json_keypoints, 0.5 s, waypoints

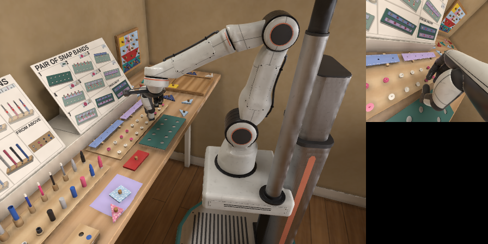R 448 -139 53, 1 -9 -100, 41 -91 8, 5, tips 24 48 155, 25 86 157, 9 61 105, -14 58 93, -31 56 84. Base. Camera 179 801 640, 10 -84 -54, -99 -12 0
{"arm": {"points": [446.3, -128.2, 172.9, 442.8, -127.3, 52.3, 453.1, -149.7, 54.4], "thumb": [23.9, 47.5, 154.6], "index": [25.1, 85.9, 156.7], "middle": [9.3, 61.3, 104.8], "ring": [-14.1, 57.6, 93.2], "little": [-30.7, 55.7, 84.3]}, "base": [0.0, 0.0, 0.000]}

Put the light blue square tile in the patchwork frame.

{"arm": {"points": [454.8, 56.8, 171.5, 443.8, 57.8, 51.4, 455.0, 35.7, 52.7], "thumb": [23.9, 47.4, 154.6], "index": [24.8, 85.6, 156.6], "middle": [9.3, 61.4, 105.1], "ring": [-14.1, 57.5, 92.5], "little": [-30.4, 55.7, 84.4]}}
